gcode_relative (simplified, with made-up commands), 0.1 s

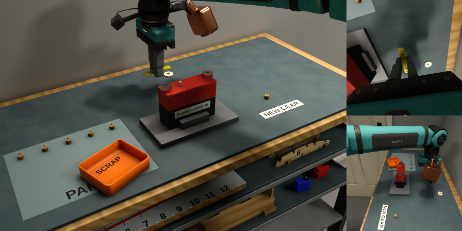R 783 415 80, 0 0 -100, 100 4 0, 15. Camera 6 755 520, 74 -36 -56, -45 -89 -2

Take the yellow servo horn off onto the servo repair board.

G91 G1 X-0.4 Y0.8 Z-7.8 A0.0 B0.0 C0.0 S0.0
